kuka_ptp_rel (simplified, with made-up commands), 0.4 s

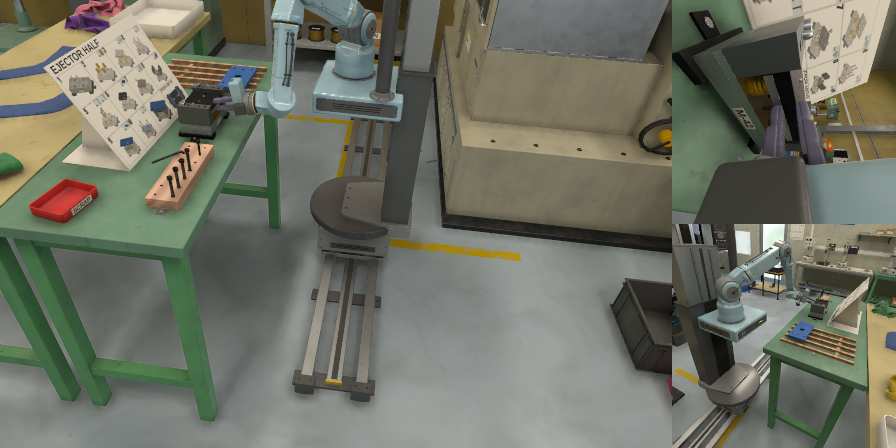R joints -65 56 7 105 -137 93 41, 423 474 899, 98 1 -18, 18 0 98, 13. Torso joints 515. Base. Camera -99 1825 1597, 8 -77 -63, -99 -14 4

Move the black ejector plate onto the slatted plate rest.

PTP_REL {A1 -1.34, A2 1.16, A3 -0.69, A4 0.05, A5 -0.24, A6 1.64, A7 0.57}
GRIP(14.8)
